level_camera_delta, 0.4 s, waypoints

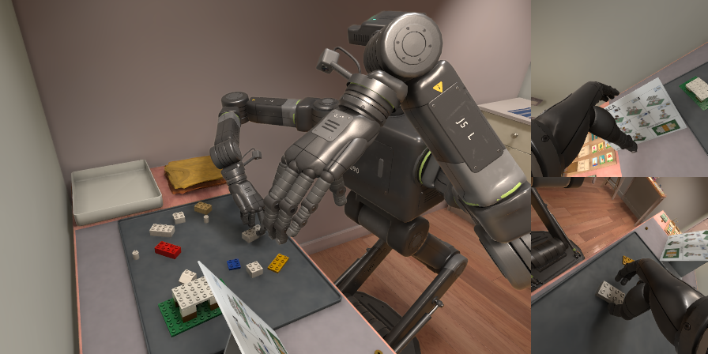R -18 612 818, 0 100 0, 68 0 -73, 45, tips 15 16 124, 24 77 125, 6 77 125, -10 40 66, -22 39 59. L 62 260 381, 0 100 0, 84 0 54, 96, tips 15 12 123, 21 -106 124, 4 -106 125, -13 -107 122, -28 -104 102. Base. Camera 656, 1 48 88, 100 -2 0

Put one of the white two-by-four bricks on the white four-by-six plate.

R500517499501500499489t500505500i500494500m500495500r500500499l501500501 L500500500500500500500 B500500500
